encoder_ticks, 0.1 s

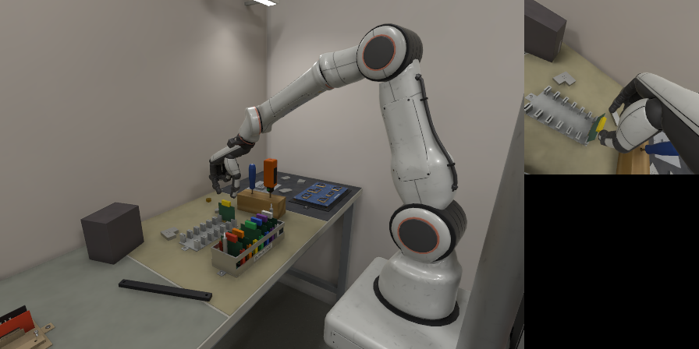R joints 3 14 104 6 30 -28, 691 6 136, 0 -1 -100, 99 12 0, 27, tips 22 33 177, 22 101 178, 9 61 105, -14 57 94, -30 55 84. Torso joints 432. Base. Camera -31 611 494, 64 -71 -30, -74 -67 -1
2087,2203,3237,2115,2391,1726,27,22,33,177,22,101,178,9,61,105,-14,57,94,-30,55,84,432,0,0,2048

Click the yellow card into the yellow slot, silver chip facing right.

2087,2207,3244,2126,2378,1723,27,22,32,177,22,100,178,9,61,106,-14,57,94,-30,55,84,432,0,0,2048
